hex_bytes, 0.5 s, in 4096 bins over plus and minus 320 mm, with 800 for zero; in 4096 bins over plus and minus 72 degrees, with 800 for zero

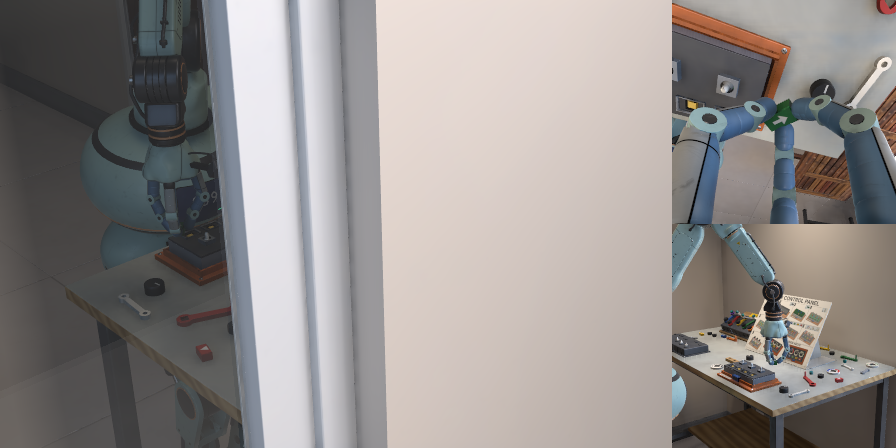R -293 801 1657, 1 100 0, -87 1 -50, 16, tips 0 -16 147, 14 8 146, -14 8 147. Base. Camera 905, -2 44 90, 100 4 0

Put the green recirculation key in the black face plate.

800800800800800800FD08008008008008008008008008008779EB800
